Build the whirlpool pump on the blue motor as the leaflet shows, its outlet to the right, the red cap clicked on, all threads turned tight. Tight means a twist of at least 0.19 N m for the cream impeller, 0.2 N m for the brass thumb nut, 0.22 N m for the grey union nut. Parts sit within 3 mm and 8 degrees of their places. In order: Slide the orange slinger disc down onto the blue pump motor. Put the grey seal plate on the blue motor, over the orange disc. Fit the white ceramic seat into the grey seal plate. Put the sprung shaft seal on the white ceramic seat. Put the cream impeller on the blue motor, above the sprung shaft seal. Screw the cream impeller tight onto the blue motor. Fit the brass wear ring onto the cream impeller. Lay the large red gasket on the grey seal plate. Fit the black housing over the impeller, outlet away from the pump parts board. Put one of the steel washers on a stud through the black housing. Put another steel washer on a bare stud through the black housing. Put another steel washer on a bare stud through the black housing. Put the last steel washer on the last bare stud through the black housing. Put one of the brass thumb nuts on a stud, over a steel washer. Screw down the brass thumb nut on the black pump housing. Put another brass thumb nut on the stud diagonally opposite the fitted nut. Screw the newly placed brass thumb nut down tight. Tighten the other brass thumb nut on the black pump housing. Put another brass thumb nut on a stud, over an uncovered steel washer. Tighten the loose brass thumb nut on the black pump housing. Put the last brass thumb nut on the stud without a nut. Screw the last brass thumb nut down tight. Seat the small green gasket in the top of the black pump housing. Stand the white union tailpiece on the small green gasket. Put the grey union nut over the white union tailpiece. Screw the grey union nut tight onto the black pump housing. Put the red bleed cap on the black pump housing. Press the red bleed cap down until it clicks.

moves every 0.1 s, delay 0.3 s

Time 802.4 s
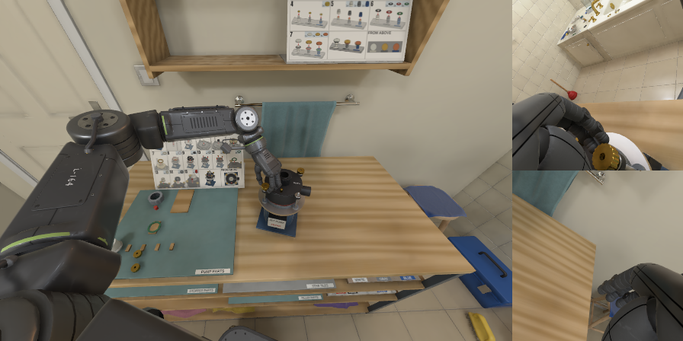C542 R619557290500600500531500595081t513490603i518589604m503590605r489590602l476588586e620532195 L507596343499600500421499561024t512480605i519443605m504443605r491465549l481466545e427544326 E518542

L500498498501431498500
L500498497500435498500r500500502l501500501e500473491
L500498497500433498500e509488500
L500498499501429498500
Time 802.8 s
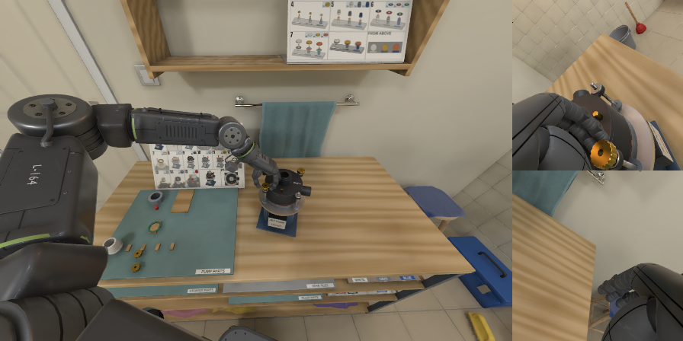C542 R619557290500600500531500595081t513490603i518589604m503590605r489590602l476588586e621533195 L507596344497600500401497490025t512480605i519442605m505442605r491465551l481466547e417536320 E518542

L501497501503425498500i501501500m500501500r500501501l500501501e535492513
L501497502504423498500e552482513
L501497501504423499500e570467508
L500498500503428500500e578456498
